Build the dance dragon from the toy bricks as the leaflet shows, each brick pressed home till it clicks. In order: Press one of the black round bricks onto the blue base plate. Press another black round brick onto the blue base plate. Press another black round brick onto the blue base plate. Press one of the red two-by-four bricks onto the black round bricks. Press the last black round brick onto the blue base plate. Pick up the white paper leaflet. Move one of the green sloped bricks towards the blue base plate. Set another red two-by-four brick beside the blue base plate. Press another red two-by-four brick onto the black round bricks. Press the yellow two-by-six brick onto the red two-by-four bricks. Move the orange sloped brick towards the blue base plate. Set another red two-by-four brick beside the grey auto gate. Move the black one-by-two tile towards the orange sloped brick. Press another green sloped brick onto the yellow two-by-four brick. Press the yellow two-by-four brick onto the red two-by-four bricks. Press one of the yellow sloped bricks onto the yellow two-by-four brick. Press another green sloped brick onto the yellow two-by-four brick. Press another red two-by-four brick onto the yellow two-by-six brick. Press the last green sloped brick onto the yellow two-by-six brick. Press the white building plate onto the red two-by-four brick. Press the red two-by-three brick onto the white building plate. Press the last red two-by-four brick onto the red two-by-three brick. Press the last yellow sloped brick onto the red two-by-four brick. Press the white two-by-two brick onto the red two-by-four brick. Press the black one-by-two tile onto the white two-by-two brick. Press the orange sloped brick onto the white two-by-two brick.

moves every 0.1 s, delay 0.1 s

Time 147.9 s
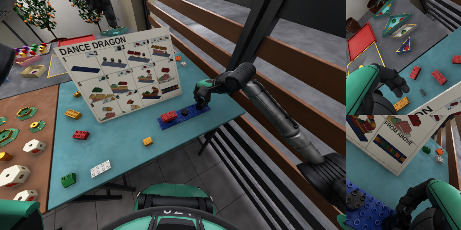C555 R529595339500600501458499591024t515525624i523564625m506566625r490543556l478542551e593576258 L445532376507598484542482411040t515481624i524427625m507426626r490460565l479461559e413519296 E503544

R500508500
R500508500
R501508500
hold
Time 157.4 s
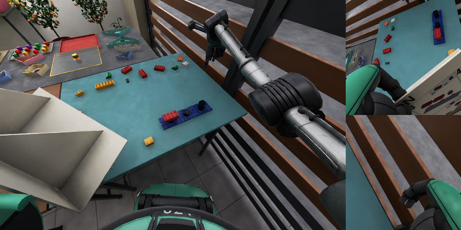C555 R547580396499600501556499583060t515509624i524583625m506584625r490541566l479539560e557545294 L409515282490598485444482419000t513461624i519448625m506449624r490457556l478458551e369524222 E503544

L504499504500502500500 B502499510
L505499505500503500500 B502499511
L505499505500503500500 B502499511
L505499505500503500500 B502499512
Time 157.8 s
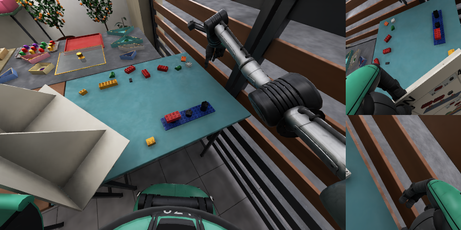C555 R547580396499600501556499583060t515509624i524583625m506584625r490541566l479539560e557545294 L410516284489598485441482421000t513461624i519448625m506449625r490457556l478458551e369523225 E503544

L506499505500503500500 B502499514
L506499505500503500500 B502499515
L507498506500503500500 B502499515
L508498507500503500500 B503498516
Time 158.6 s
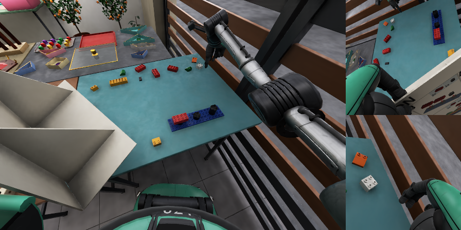C555 R547580396499600501556499583060t515509624i524583625m506584625r490541566l479539560e557545294 L416515289488598486435481427000t513461624i519449625m506449625r490457556l478458551e369522232 E503544

L509499507501504500500 B503498520
L510499508500504500500 B503498521
L511499507500504500500 B504498522
L510499507500504500500t501472486m499511493 B504498523
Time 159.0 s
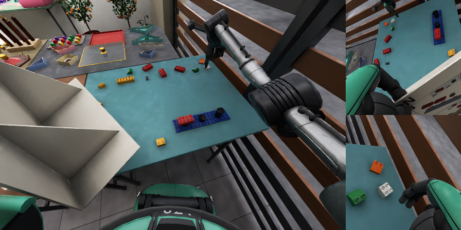C555 R547580396499600501556499583060t515509624i524583625m506584625r490541566l479539560e557545294 L420515293487598487430482431000t512461624i519449625m506449625r490457556l478458551e369521238 E503544

L511499509500505500500 B504498523
L512499508500505500500m497513492 B504498523
L512499507500505500500 B504498524
L513499508500505500500 B504498524
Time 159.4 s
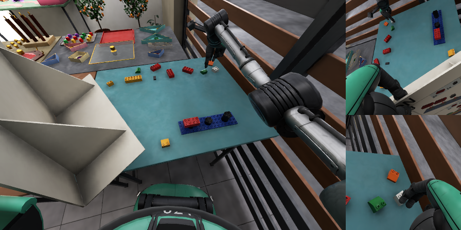C555 R547580396499600501556499583060t515509624i524583625m506584625r490541566l479539560e557545294 L425516296486598488426482435000t512461624i519450625m509449624r490457556l478458551e370520243 E503544

L512498507500505500500t502471486i500514494m496514492 B504497525
L513499507500505500500 B504497525
L514499507500505500500 B504498525
L514499507501505500500i501516492m498512493 B504498525
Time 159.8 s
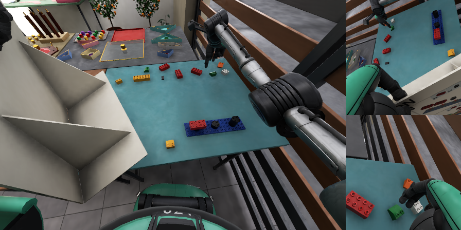C555 R547580396499600501556499583060t515509624i524583625m506584625r490541566l479539560e556545294 L430516299485598489421481441000t511461624i518450625m507449624r490457556l478458551e372519250 E503544

L513499508501505500500 B504498526
L514499507500505500500i500514493m499511494 B505497527
L515498506500505500500t504471487i499506498m501509496e505497513 B505497527
L515499506500505500500t506471487i498502500m502509496e504496512 B504497526
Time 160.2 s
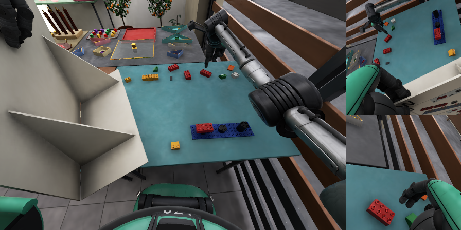C555 R547580396499600501556499583060t515509624i524583625m506584625r490541566l479539560e557545294 L435516302484598490417482447000t509461624i525452624m504448625r490457556l478458551e374518256 E503544

L514499506500506500500t506471486m501511494e505496513 B504498526
L514499505500506500500t506473487i497507496m500515491 B504498526
L514498506500505500500t506474488i496513495m499520489 B505498527
L515499506500505500500t507474488m501517491 B505498526
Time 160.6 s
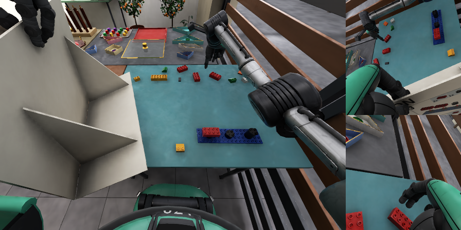C555 R547580396499600501556499583060t515509624i524583625m506584625r490541566l479539560e556546295 L442516305484598491413482454000t509458623i524448626m502445626r490457556l478458551e377517262 E503544

L515499505500505500500t509474488m503514493 B504498526
L515499504500505500500t508473487i496513494m501514492 B504497526
L514498503501505499500m500516491 B504497526
L515498503501505500500 B504498525
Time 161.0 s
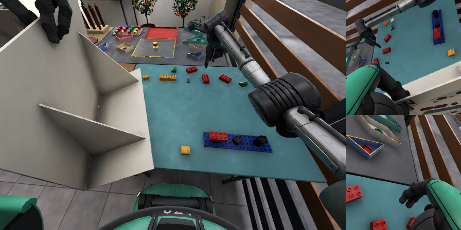C555 R547580397499600501556499583060t515509624i524583625m506584625r490541566l479539560e557545294 L448516307483598492410482460000t509459623i523450626m504446626r490457556l478458551e380517267 E503544

L515499504500505500500t510472487m500517490 B504498525
L514499503500505500500i498512495m498519489 B505498525
L514499503500505500500 B504498524
L514499503500504500500t509473487m497520488 B504498523
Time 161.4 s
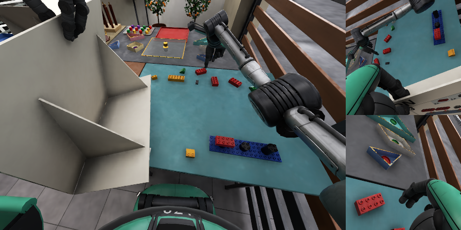C555 R547580396499600501556499583060t515509624i524583625m506584625r490541566l479539560e556545294 L454516309483598494407482467000t511459623i524450625m507446626r490457556l478458551e384516273 E503544

L514499502500504500500t509473487i496510496 B504497523
L514498501500504500500 B504498523
L513499502500505500500 B503498522
L512499502500504500500e506495506 B503498522
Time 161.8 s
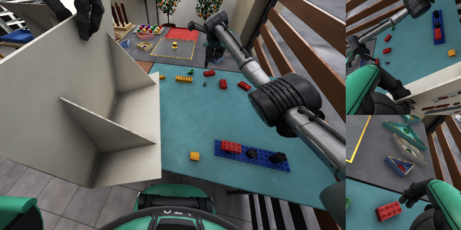C555 R547580396499600501556499583060t515509624i524583625m506584625r490541566l479539560e556545294 L459516310482598495406482473000t512459623i524449626m507446626r490457556l478458551e387516277 E503544

L512499501500504500500t510472487i496512495e506496506 B504498521
L512498500501504500500 B504498520
L512499501500504500500 B503498519
L512499501500504500500t510472487i497514494 B503498519
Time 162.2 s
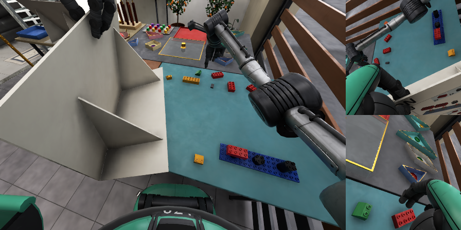C555 R547580396499600501556499583060t515509624i524583625m506584625r490541566l479539560e557545294 L464515311482598496404482479000t512459624i523449626m507447626r490457556l478458551e390514280 E503544

L511498499500504500500 B503498518
L510498500500503500500 B503498517
L510499500500503500500t510471486i495510496 B502499516
L509499500501503500500 B502499515
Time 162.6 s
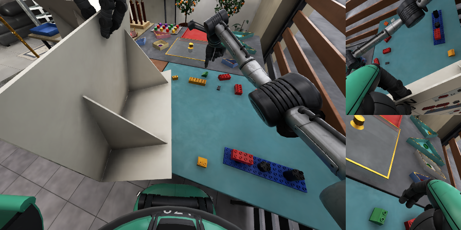C555 R547580396499600501556499583060t515509624i524583625m506584625r490541566l479539560e557545294 L469515311482598497403482483000t513460624i527450625m507447626r490457556l478458551e394513283 E503544

L508499500501503500500 B502499514
L508498499500502500500t511472486i495512495 B503499514
L508499500500502500500 B502499513
L506499500500502500500i495514494 B502499511
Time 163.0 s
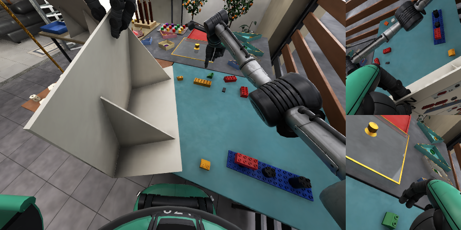C555 R547580396499600501556499583060t515509624i524583625m506584625r490541566l479539560e557545294 L472515311482598498403482487000t514460624i526448626m507447626r490457556l478458551e396513285 E503544

R500499499 L506499499500502500500 B502499510
L506498498500502500500 B502499509
L505499500500502500500i493511495 B501499509
L504499500 B501499507
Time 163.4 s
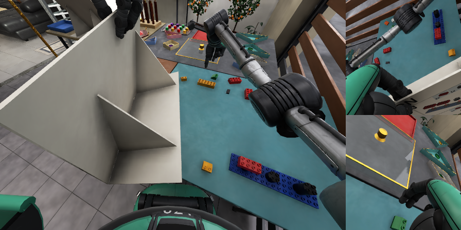C555 R547580396499600501556499583060t515509624i524583625m506584625r490541566l479539560e557545293 L475515311482598498402482490000t515460624i528450626m507447626r490457556l478458551e398513286 E503544

L503499499500501500500 B501499506
L503499499500501500500t510472486i493514494 B501500505
L503499499 B501500504
Li494517493 B500500503
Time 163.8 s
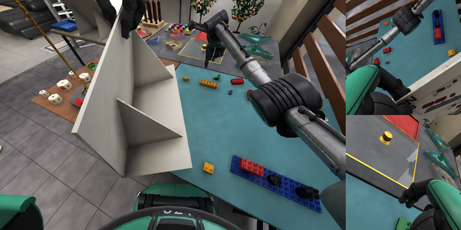C555 R547580396499600501556499583060t515509624i524583625m506584625r490541566l479539560e557545294 L476515311482598498402482492000t516460624i524447626m507448625r490457556l478458551e399513287 E503544

L501498500i497518492m498517489
L501498499t506472486i499520491
Lt502472487i501520491m499511493
Lt498473487m500503498
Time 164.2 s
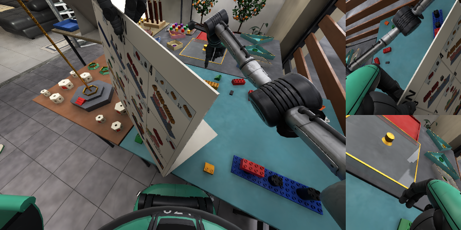C555 R547579396499600501556499583060t515509624i524583625m506584625r490541566l479539560e557546294 L476515311482598498402482492000t525459624i520447626m505459619r490457556l478458551e399513287 E503544

L500499500500501500500t491475488i498519492m500499501
hold
Lt489475488i497518492m500504498
hold
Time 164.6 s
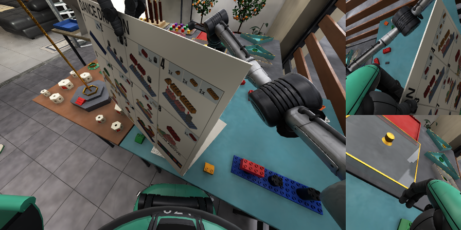C555 R547580396499600501556499583060t515509624i524583625m506584625r490541566l479539560e557545293 L476515311482598499402482493000t525458623i520446626m505458620r490457556l478458551e399513287 E503544

Lt489476488m500505496
Lt486474488i495513495
Lt485473487i495510496m500508494
hold
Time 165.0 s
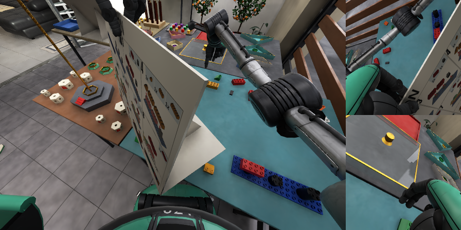C555 R547580396499600501556499583060t515509624i524583625m506584625r490541566l479539560e557545293 L476515311482598499402482493000t526459624i525447626m505456621r490457556l478458551e399513287 E503544

R507503499 Lt485475488i496514495
R518509499
R529516498 Lt483475488i496515494
R536521498
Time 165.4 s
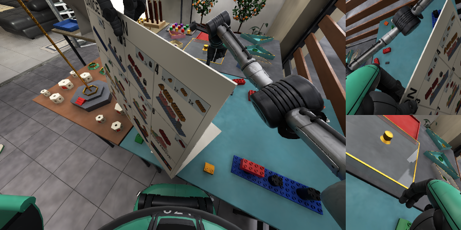C555 R552582396499600501556499583060t515509624i524583625m506584625r490541566l479539560e561548292 L476515311482598499402482492000t525459624i524447627m505457620r490457556l478458551e399513287 E503544

R534522498
R525520499
R513514499 Lt483474487m499509493
hold
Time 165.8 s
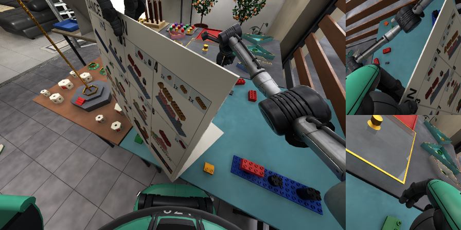C555 R564591395499600501556499583060t515509624i524583625m506584625r490541566l479539560e566552290 L476515311482598499402482492000t525459624i524447627m505457620r490457556l478458551e399513287 E503544

R501501499
hold
hold
hold
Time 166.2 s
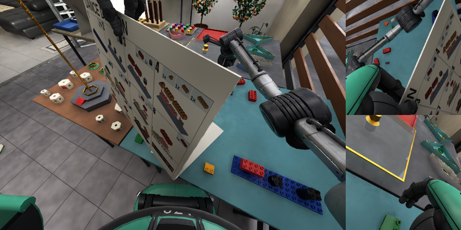C555 R564592395499600501556499583060t515509624i524583625m506584625r490541566l479539560e566552290 L476515311482598499402482492000t525460624i524447627m505457620r490457556l478458551e399513287 E503544

R501507499501500499500t500504500i500496500m500497500
R502515499t500505500i500495500m500495500
R502520499t500505500i500495500
R501519500t500504500i500495500m500496500
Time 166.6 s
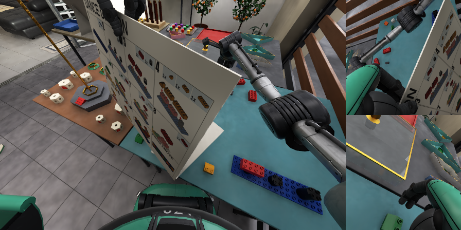C555 R565596395500600502556498583052t515513624i524579625m506580625r490541566l479539560e566555289 L476515311482598499402482493000t525460624i524447627m505457620r490457556l478458551e399513287 E503544

R500516499t500504500i500495500m500496500
R500510499t500504500i500495500m500496500
Rt500504500i500495500m500496500
Rt500504500i500495500m500496500
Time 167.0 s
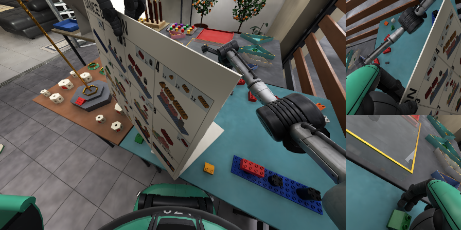C555 R565602395500600502556498583042t515518624i524573625m506575625r490541566l479539560e566556289 L476515311482598499402482492000t525460624i524447627m505457620r490457556l478458551e399513287 E503544

Rt499504500i500495500m500496500
Rt499504500i500495500m500496500
R500498500t500504500i500495500m500496500
R500495500t500504500i500495500m500496500
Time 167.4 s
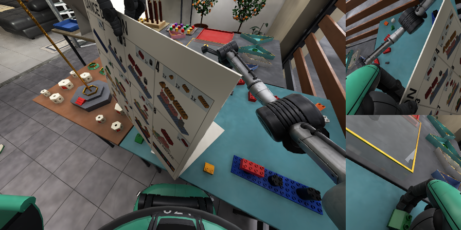C555 R565602395500600502556498583032t515522624i524567625m506570625r490541566l479539560e566556289 L476515311482598499402482492000t525460624i524447627m505457620r490457556l478458551e399513287 E503544

R500485499t501500500i500501500m500496501
R502476495500498500500i500501500m500496501
R507479482500493500500t500502500i500498500m500501500
R514490467500487500500t500514498i499493499m500496498r500500499l500500499e545525473
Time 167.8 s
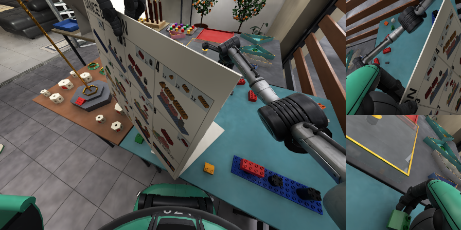C555 R566595394500600503554498584031t516521625i524567626m506566626r490541566l479539560e571558286 L476515311482598499402482493000t525460624i524447627m505457620r490457556l478458551e399513287 E503544

R519497456499483500500t501524494i498488497m499491496r500500497l500500497
R520498450499481500500t503530490i498485495m499487494l501500497
R520499448499480501500m499487494r500500497
R520500448499479501500t503529490i498483494m500485494r500500497l501501497 Lt483473486i497513495
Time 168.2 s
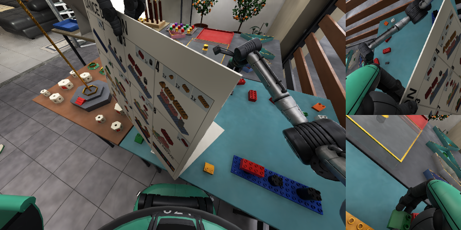C555 R573593375501600503533497595026t515525624i524566626m506566625r490540564l479539557e592567269 L476515311482598498402482493000t525460624i524447627m505457620r490457556l478458551e399513287 E503544

R519500450499479501500m500486495
R517501450499480500500r500500497l500500498
R512501452499480500500i498484495r500500497l500500498
R506501454499480501500e532483457
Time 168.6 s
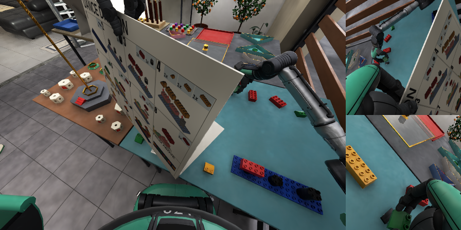C555 R580593355501600503504497600026t515525625i524565626m507566625r490540560l479539554e608567249 L476515311482598498402482492000t525459624i524446627m505457620r490457556l478458551e399513287 E503544

R500501457499479501500r500501497l500501498
R495501459499479500500
R488500460499479500500
R482500461499479501500
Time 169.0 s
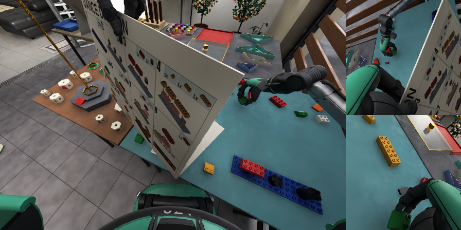C555 R578594337502600503475497597026t515525625i524565626m507566625r490541557l479540552e618558234 L476515311482598498402482492000t525459624i524446627m505457620r490457556l478458551e399513287 E503544

R473501463499478501500r499501499l500501499
R464501464499477501500
R456501466499476500500
R450501468499476500500
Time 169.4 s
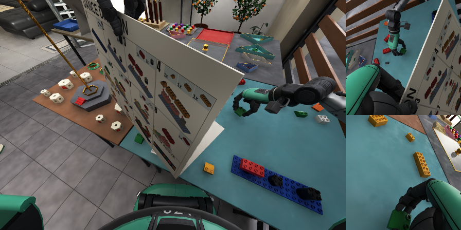C555 R566594322501600503446498584026t515525625i524565626m507566625r490542556l478541551e621552228 L476515311482598498402482492000t525459624i524446627m505457620r490457556l478458551e399513287 E503544

R446502470499477501500
R445503471499477501500
R447506473500478501500
R451510475500480500500
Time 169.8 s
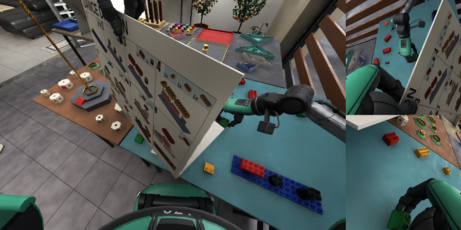C555 R544596310501600502421500561026t515525625i524565626m507566625r490542556l478541551e616561233 L476515311482598499402482492000t525459624i524446627m505457620r490457556l478458551e399512287 E503544

R462514480500484500500
R475517487499489501500
R487513493499495501500
R495506497
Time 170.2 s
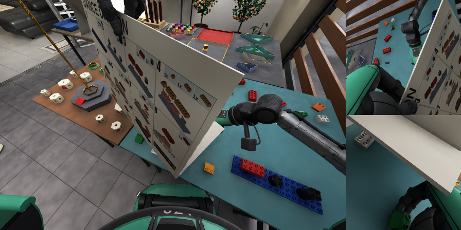C555 R530602303501600502410500544026t515525625i524565626m507566625r490542556l478541551e611568236 L476515311482598499402482492000t525459624i524446627m505457620r490457556l478458551e399512287 E503544

R499503498500500500500
R500503499
Rt504528491i498486496m499488496r500501499
Rt502513497i499494498m500495498r500501500 L500492500
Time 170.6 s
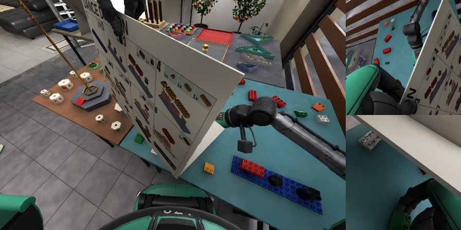C555 R529602303500600502410499544026t514524625i524564625m507565625r490542556l478541551e611568236 L476515311482598499402482493000t525459624i524446627m505457620r490457556l478458551e399513288 E503544

R501502499t500501500i500501500m500501500r500499500 L501482501500501500500
R501501499t500499500r500499500 L504473507500504500500
R501500500t500499500i500502500m500502500 L507470516500507500500
R501499501t500499500i500502500m500502500 L510479525500511500500
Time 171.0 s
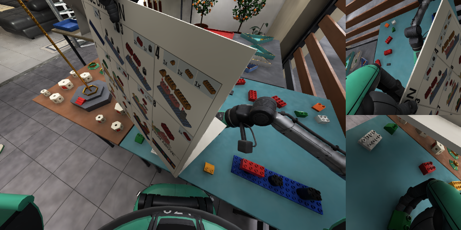C555 R529602303500600502410500544030t514522625i524566625m507567625r490541556l478541551e611568236 L477508313482598499402482496000t525459624i524446627m505457620r490457556l478458551e406508290 E503544

R501498501t500497500i500504500m500504500 L513495532500515500500e527491512
R503495505t501493499i500510500m500509500r500499502l500500503 L510508526500518500500e517495508
R505491510t501489499i500514500m500514500r500499506l500499503 L504512513501518500500e507499503
R508488518t501490500i500513500m500512501r500499505l501498506 L497514497501518500500e497506500
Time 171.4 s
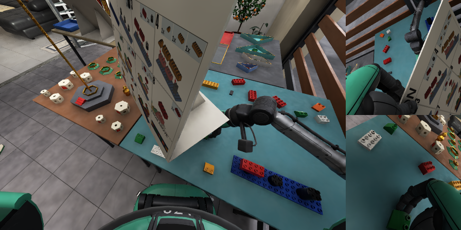C555 R530601304501600502410500544042t515517624i524574626m507574625r490541558l478541552e611568237 L481507324482598502403482518000t525459624i523446627m505457620r490457556l478458551e413506294 E503544

R511485525t500494500m500507500l500499503 L493514486501517500500e489508497
R515485527500503500500t500498500r500500502l500500503 L490513478500517500500e483505493
R517489525500506500500r500500502l500500502 L488513475499516500500e482505492
R523492530500512500500r500500502 L489509476500513500500
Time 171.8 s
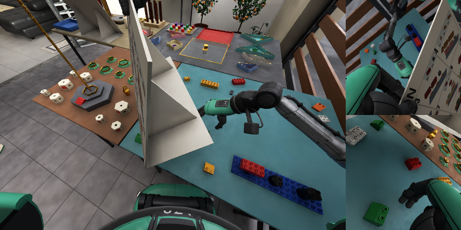C555 R535595314500600502411500546059t515510624i524584626m507584625r490540562l478540557e610567242 L478513318483598508411481541000t525459624i523446627m505457620r490457556l478458551e408508291 E503544

R530495538500517500500r500500502l501500501 L491507479500509500500
R535495545500519500500r500500502l501500501 L495503487499505500500
R537496548501520500500r500500502 L498501495499502500500
R537497549501521499500l500499501
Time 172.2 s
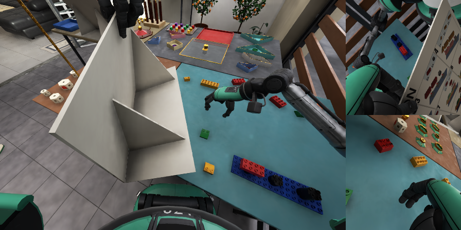C555 R548593330500600501424499566060t515509624i524584626m507584625r490540565l479540559e609566247 L475516311484598510416482551000t525459624i523446627m505457620r490457556l478458551e404510290 E503544

R537497548501520499500
R536496546500519499500
R534496544501519500500
R533497543501519500500
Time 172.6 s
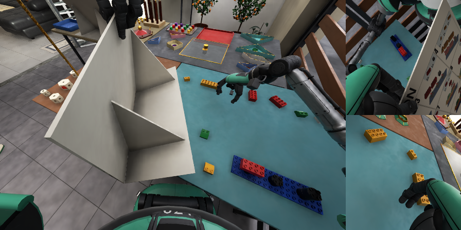C555 R563591350500600501446500584060t515509624i524584626m507584625r490540566l478539559e605565255 L475516311484598509416482551000t525459624i523446627m505457620r490457556l478458551e404510290 E503544

R533497543501519499500
R533497543501519499500
R533498543501518499500
R532500541501517499500
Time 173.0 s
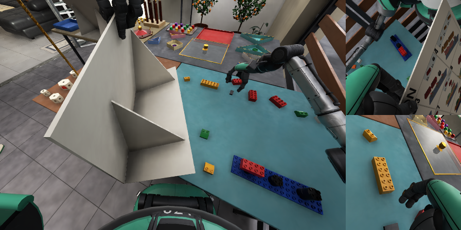C555 R577590367500600501470499595060t515509624i524584626m507584625r490540566l478539559e599563266 L475516311484598509416482551000t525459624i523446627m505457620r490457556l478458551e404510290 E503544

R530501539501517499500
R525503532501514499500
R518505523501510499500
R510505513501506499500
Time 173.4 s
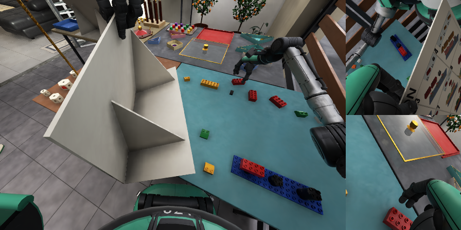C555 R589591382499600500491500600060t515509624i524584626m507584625r490540566l478539559e593558275 L475516311484598509416482551000t525459624i523446627m505457620r490457556l478458551e404510290 E503544

R504503505
hold
hold
R502506500501500499500t500502500i500499500m500499500
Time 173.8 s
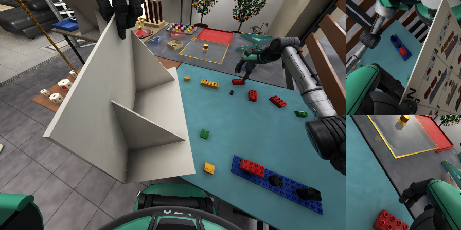C555 R591592384500600501495499600060t515509624i524584626m507584625r490540566l478539559e592557276 L475516311484598509416482551000t525459624i523446627m505457620r490457556l478458551e404510290 E503544

R503513499t500506500i500495500m500495500
R503518499
R502517500t500505500i500495500m500495500
R500514500t500504500i500495500m500495500
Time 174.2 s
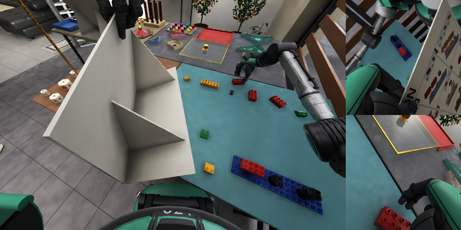C555 R592598384501600502495498600050t515514624i524579626m507579625r490540566l478539559e591559276 L475516311484598509416482551000t525459624i523446627m505457620r490457556l478458551e404510290 E503544

R499509499t500504500i500495500m500495500
R500504499t500504500i500495500m500496500
Rt500504500i500494500m500496500
Rt500504500i500494500m500496500
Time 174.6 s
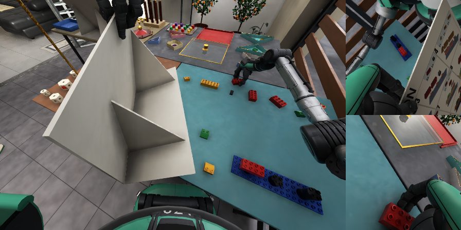C555 R592601384501600502495498600040t515519624i524573626m507574625r490540566l478539559e591560275 L475516311484598509416482551000t525459624i523446627m505457620r490457556l478458551e404510290 E503544

Rt500504500i500494500m500496500
R500498500t500504500i500494500m500496500
R500495500t500504500i500494500m500496500
R500485500t500499500i500499499m500496500
